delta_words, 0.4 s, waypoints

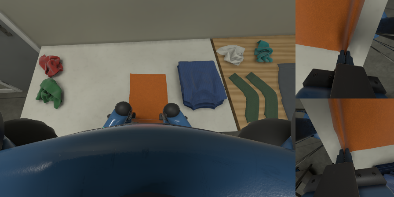R 111 817 168, 0 100 0, 2 0 100, 6. L -114 815 176, 0 100 0, -2 0 -100, 6. Base. Head 0 69. Camera 1700, 0 93 36, 100 0 0

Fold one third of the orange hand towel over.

R right 1 up 20 away 44 tipnear 2 open 1 L right 1 up 20 away 44 tipnear 2 open 1 B500500500
